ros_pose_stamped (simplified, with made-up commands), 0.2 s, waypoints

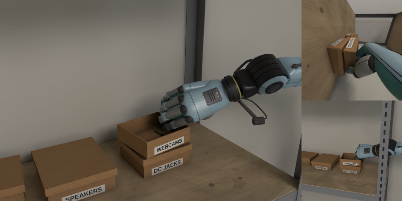R 458 632 1245, 77 29 -57, -29 95 10, 0, tips 18 47 147, 25 63 149, 4 64 149, -15 58 145, -33 60 130. Camera -135 1024 1569, 82 -46 -35, -50 -87 -1
pose: {position: {x: 0.4579, y: 0.6321, z: 1.2453}, orientation: {x: -0.106, y: 0.879, z: 0.113, w: 0.450}}
gripper: {position: 0.0000}
thumb: {thumb_x: 0.0178, thumb_y: 0.0474, thumb_z: 0.1472}
index: {index_x: 0.0248, index_y: 0.0630, index_z: 0.1491}
middle: {middle_x: 0.0042, middle_y: 0.0635, middle_z: 0.1485}
ring: {ring_x: -0.0148, ring_y: 0.0576, ring_z: 0.1450}
little: {little_x: -0.0332, little_y: 0.0603, little_z: 0.1301}

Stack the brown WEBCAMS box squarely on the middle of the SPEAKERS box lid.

pose: {position: {x: 0.4590, y: 0.6450, z: 1.2624}, orientation: {x: -0.106, y: 0.880, z: 0.113, w: 0.450}}
thumb: {thumb_x: 0.0198, thumb_y: 0.0619, thumb_z: 0.1419}
index: {index_x: 0.0240, index_y: 0.0535, index_z: 0.1453}
middle: {middle_x: 0.0048, middle_y: 0.0592, middle_z: 0.1468}
ring: {ring_x: -0.0148, ring_y: 0.0575, ring_z: 0.1450}
little: {little_x: -0.0332, little_y: 0.0602, little_z: 0.1301}
